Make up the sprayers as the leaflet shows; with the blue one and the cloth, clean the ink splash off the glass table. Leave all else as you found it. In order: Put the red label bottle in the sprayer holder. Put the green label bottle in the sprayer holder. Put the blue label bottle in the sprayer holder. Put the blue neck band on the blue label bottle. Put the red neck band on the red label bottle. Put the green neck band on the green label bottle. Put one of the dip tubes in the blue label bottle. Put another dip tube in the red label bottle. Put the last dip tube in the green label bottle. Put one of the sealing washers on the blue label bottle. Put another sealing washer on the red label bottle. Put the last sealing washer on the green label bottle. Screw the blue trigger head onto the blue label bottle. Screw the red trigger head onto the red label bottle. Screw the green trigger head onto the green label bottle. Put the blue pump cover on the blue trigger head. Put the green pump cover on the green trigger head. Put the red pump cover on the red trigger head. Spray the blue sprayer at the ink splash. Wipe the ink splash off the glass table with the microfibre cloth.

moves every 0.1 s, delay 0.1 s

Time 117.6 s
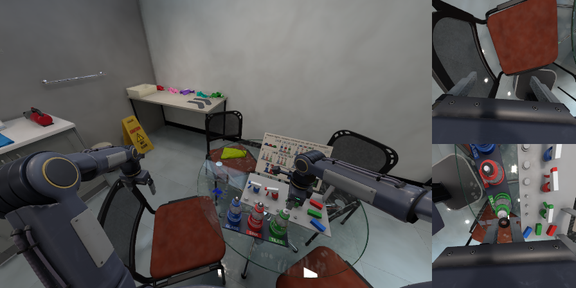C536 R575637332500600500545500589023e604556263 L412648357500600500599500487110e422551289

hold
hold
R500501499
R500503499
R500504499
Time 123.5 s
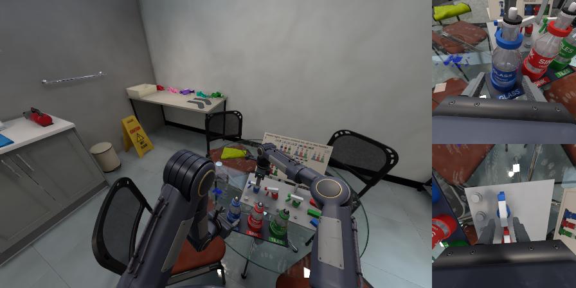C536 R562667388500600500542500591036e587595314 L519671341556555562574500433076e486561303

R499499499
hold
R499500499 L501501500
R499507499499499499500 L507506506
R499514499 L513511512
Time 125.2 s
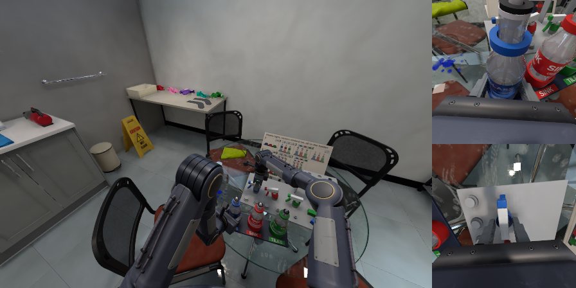C536 R562678387501600499541500591021e587601316 L526677347556555562574500433057e491567307

hold
hold
hold
R499486499
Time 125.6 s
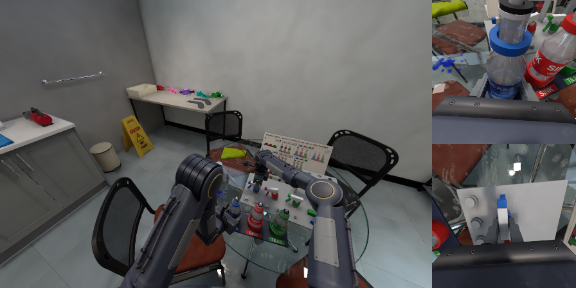C536 R562678387500600499541500591020e587601316 L526677347556555562574500433057e491567307

R496472497501498500500
R484463491501491500500e500481494
R472463484500482500500e499482494
R466463478499475500500
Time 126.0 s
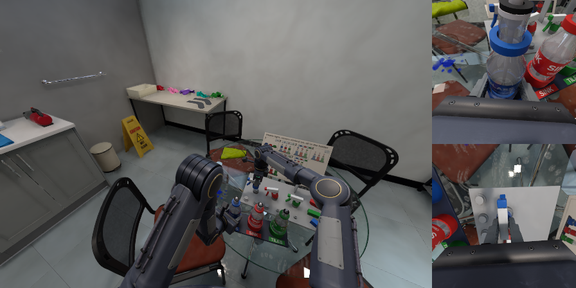C536 R557667385500600500533500594020e587595314 L526678347556555562574500433057e491567307

R465465475500472500500
R466467472500472500500
R466466469500471500500
R468468467500471501500
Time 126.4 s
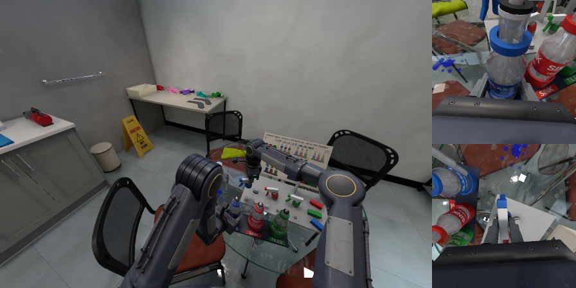C536 R543653374501600501492499600020e586585310 L526678347556555562574500433057e491567307

R471469465499471501500
R474470463499471500500e501485490
R475471462500472500500e502486489
R478476462500477500500e502486488
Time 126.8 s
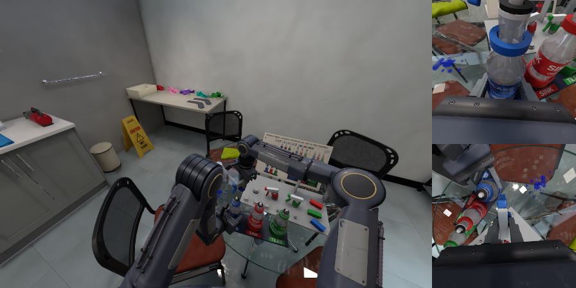C536 R530638358500600501447499585020e587575303 L526678347556555562574500433057e491567307

R482482464500483500500e502488489
R489494474500491500500
R494504484
R497506493
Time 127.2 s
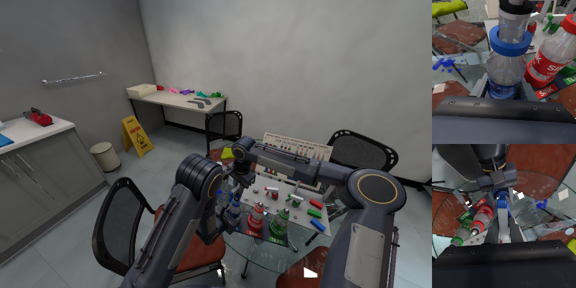C536 R525634347500600501434499575020e588571300 L526677347556555562574500433057e491567307

R499502498499500500500
R500500499
hold
hold
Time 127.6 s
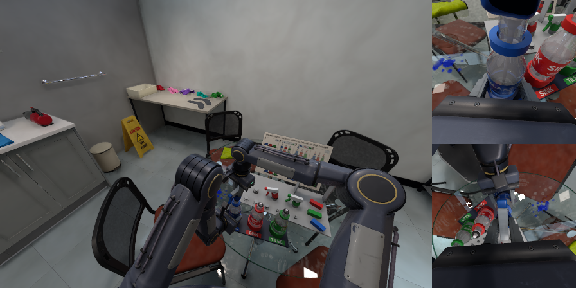C536 R524636346500600500434500575020e588572300 L526677347556555562574500433057e491567307

hold
R499500500
R499503500
R499505499
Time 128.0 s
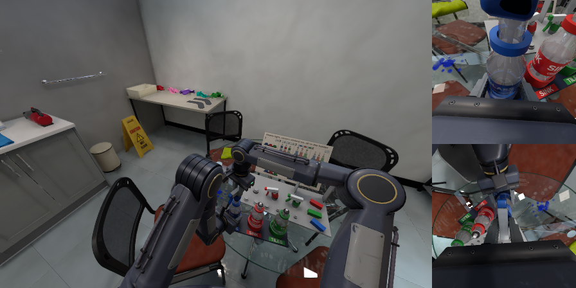C536 R524636346500600500434500575020e588572300 L526677347556555562574500433057e491567307

R500505499
R500505499
R499505499
R499505499
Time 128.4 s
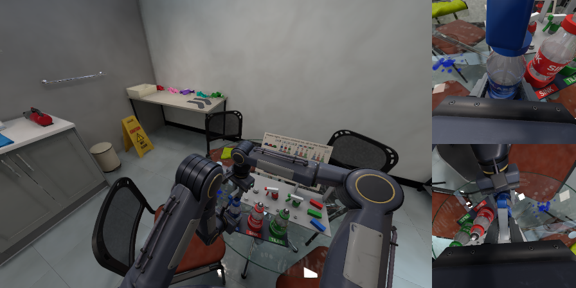C536 R524639346500600500434500575020e588572301 L526677347556555562574500433057e491567307

R499505499
R499506499
R500506499501500500500
R500505499
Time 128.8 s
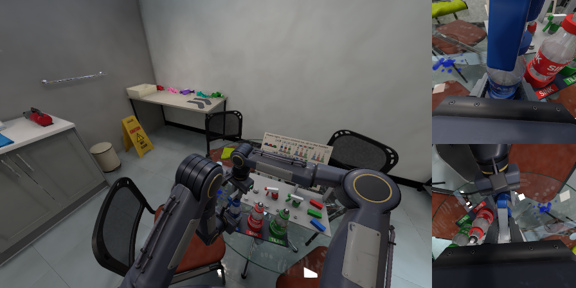C536 R524642346500600500434500575020e588573301 L526677347556555562574500433057e491567307

R500504499
R499504499
hold
R499500499
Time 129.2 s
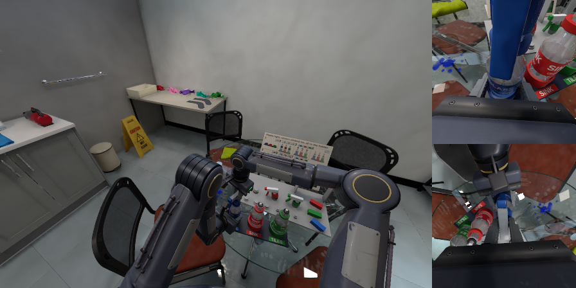C536 R524643346500600500434500575020e588574302 L526677347556555562574500433057e491567307

hold
hold
R499500499500512500500
R499501499500527501500
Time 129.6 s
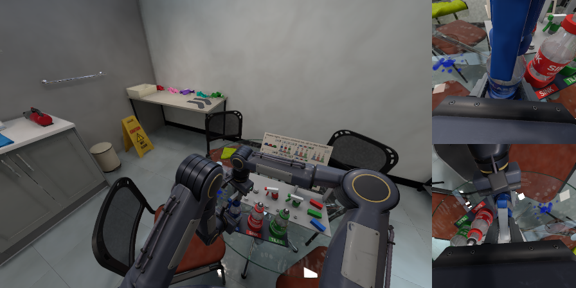C536 R524643346500600500438500579020e588573302 L526677347556555562574500433057e491567307

R499501499500541501500e496493497
R499501499500550501500
R499501499500555501500
R499501499500555501500e492489494
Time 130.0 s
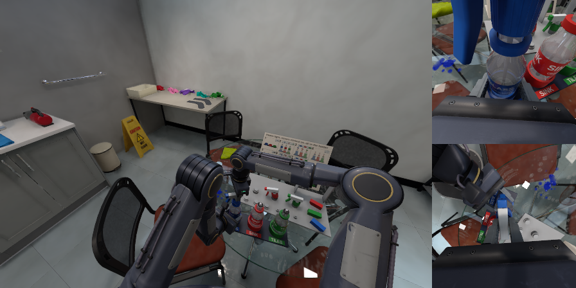C536 R524644346500600500502500600020e585569299 L526678348556555562574500433057e492567307

R499501499500556501500
R499501499500557501500
R499501499500556501500e492490495
R499501499500556501500
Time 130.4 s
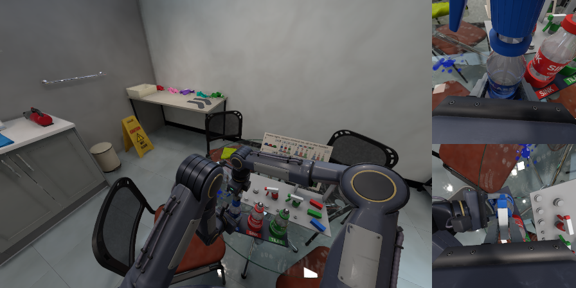C536 R524644346500600500575500566020e581564296 L526678348556555562574500433057e492567307

R499501499500557501500
R499501499500557500500e490491494
R499501499500556500500
R499501499501556501500
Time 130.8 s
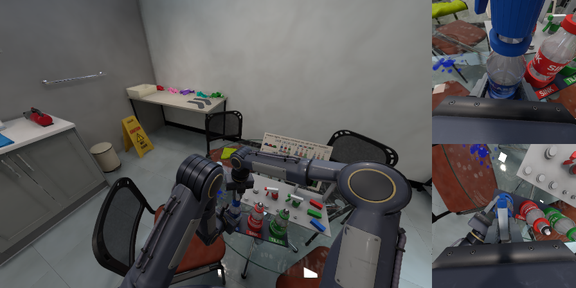C536 R524644346500600500600500500020e578560295 L526678348556555562574500433057e492567307

R499501499501556501500
R499501499500557501500e490493495
R499501499500557501500
R499501499501556501500
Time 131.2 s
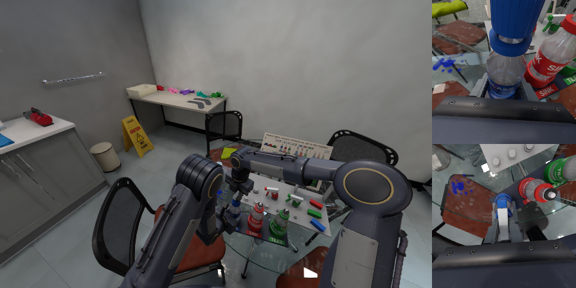C536 R525644346500600500560500420020e572556291 L526678348556555562574500433057e491567307

R499501499501556500500
R499501499500555500500e490495496
R499501499500556501500
R499501499501556501500
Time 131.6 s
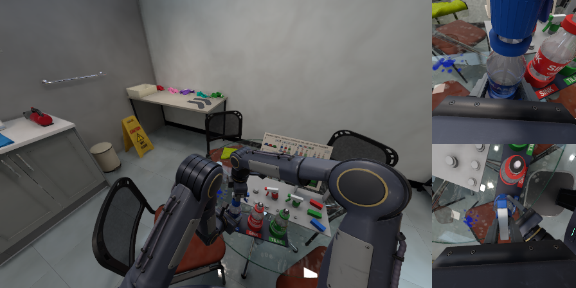C536 R525644346500600500482500402020e567553289 L526678348556555562574500433057e491567307

R499501499501556500500
R499501499500554500500e478493493
R499502499500544500500e463489488
R499502499500533500500e450489484
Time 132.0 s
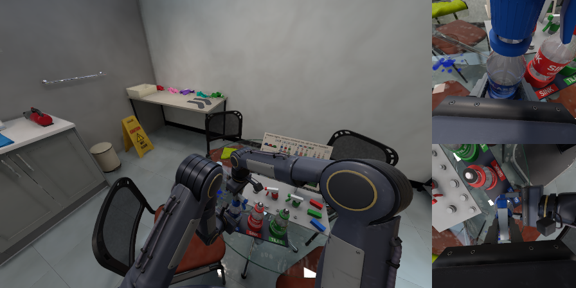C536 R524644346500600500420500440020e557549285 L526678348556555562574500433057e491567307

R499501499501521500500e456494486
hold
R499501499500502500500
hold
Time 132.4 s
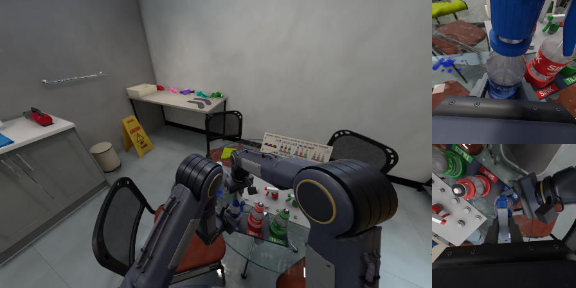C536 R524644346500600500410500457020e546547281 L526677348556555562574500433057e491567307

hold
R500499499
hold
hold
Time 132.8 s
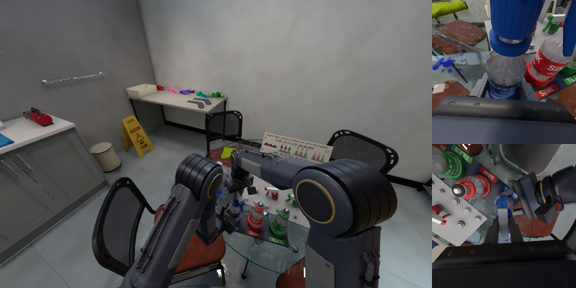C536 R525644346500600500410500457020e546547281 L526677348556555562574500433057e491567307

hold
R499499499500500500520
hold
hold
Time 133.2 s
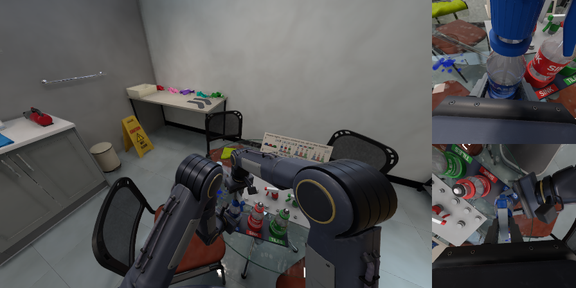C536 R524644346500600500410500457023e546547281 L526677347556555562574500433057e491567307

hold
hold
R500500499
R500496499501496500500
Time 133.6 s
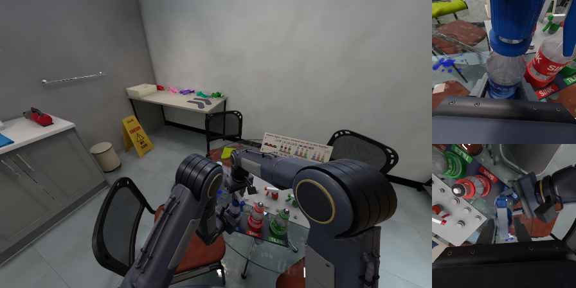C536 R524644346500600500410500457040e546547281 L526677347556555562574500433057e491567307

R500486499501487500500e499497494
R500478499500476500500e502496492
R499478499500464500500
R500484499500455500500
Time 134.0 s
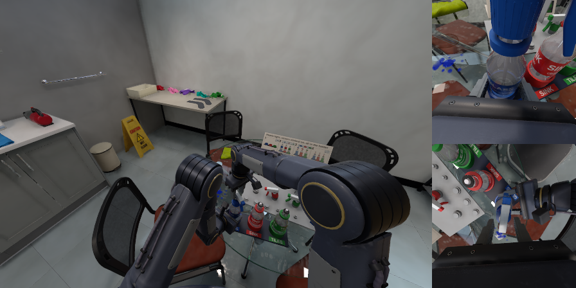C536 R524637346500600500429500430040e548546278 L526677348556555562574500433057e492567307

R500491499500447499500
R500497499500443499500
R500500499500441500500
R500500499500441500500
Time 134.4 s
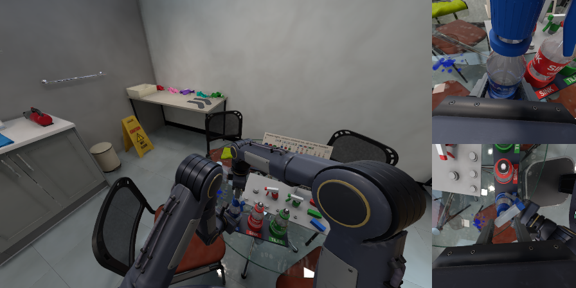C536 R524635346500600500502500400040e554546280 L526677347556555562574500433057e491567307

R499500499500441500500
R499499499500440500500
R500499499500441500500
R500499499500440500500
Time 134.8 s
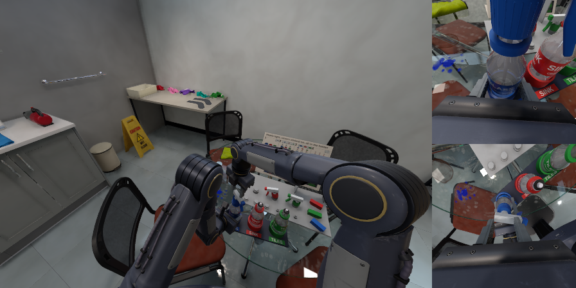C536 R524635346500600500571500429040e558547281 L526677347556555562574500433057e491567307

R500500499500440500500
R500500499500441500500
R499500499500441499500
R499499499501440499500
